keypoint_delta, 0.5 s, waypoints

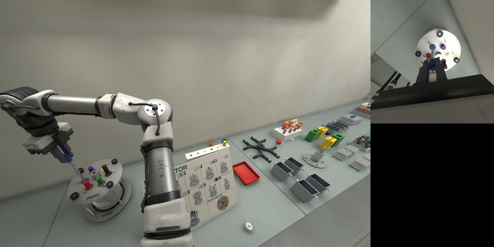R -444 361 312, -1 100 -1, 3 1 100, 16. Base. Camera 699, 0 56 83, 100 0 0

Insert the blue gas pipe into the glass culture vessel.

R500580499502501514501500483 B500500500
